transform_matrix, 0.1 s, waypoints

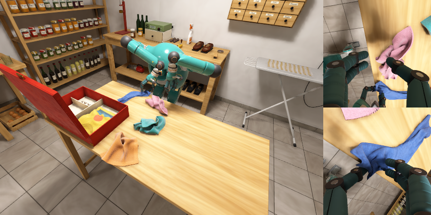R 414 32 33, 38 -33 -86, 64 -57 51, 33, tips 0 -26 145, 12 24 147, -12 24 146. L 443 273 139, -1 -1 -100, 99 -17 -1, 35, tips 0 27 145, 12 -25 147, -12 -26 147. Base. Camera 1271 660 714, -68 -37 -63, -51 86 5
right matrix: 0.662 0.643 0.384 0.414 0.749 -0.574 -0.330 0.032 0.008 0.506 -0.862 0.033; gripper: 0.033; thumb: 0.000 -0.026 0.145; index: 0.012 0.024 0.147; middle: -0.012 0.024 0.146
left matrix: 0.170 0.985 -0.007 0.443 0.985 -0.170 -0.006 0.273 -0.007 -0.006 -1.000 0.139; gripper: 0.035; thumb: 0.000 0.027 0.145; index: 0.012 -0.025 0.147; middle: -0.012 -0.026 0.147
base: 0.000 0.000 0.000

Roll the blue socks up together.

right matrix: 0.663 0.643 0.383 0.413 0.749 -0.575 -0.330 0.034 0.008 0.506 -0.863 0.032; gripper: 0.025; thumb: 0.000 -0.022 0.145; index: 0.012 0.019 0.147; middle: -0.012 0.019 0.146
left matrix: 0.160 0.987 -0.008 0.443 0.987 -0.160 -0.007 0.273 -0.008 -0.007 -1.000 0.139
base: 0.001 0.000 0.000
